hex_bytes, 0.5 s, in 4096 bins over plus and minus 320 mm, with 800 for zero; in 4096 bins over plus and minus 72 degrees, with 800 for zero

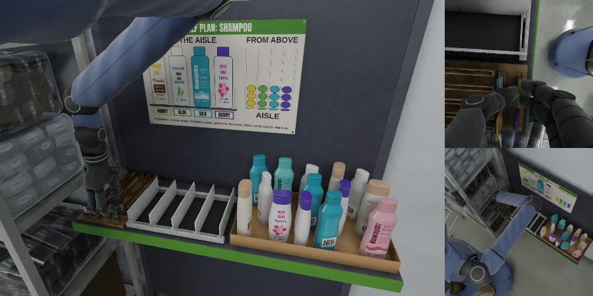R -371 550 678, 0 100 0, -25 0 -97, 0, tips 0 -10 176, 15 10 177, -15 10 178. Base. Camera 605, -1 45 90, 100 2 0

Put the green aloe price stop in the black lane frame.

80A7FC6E7800800800FFF800800800800800800800800800800800800
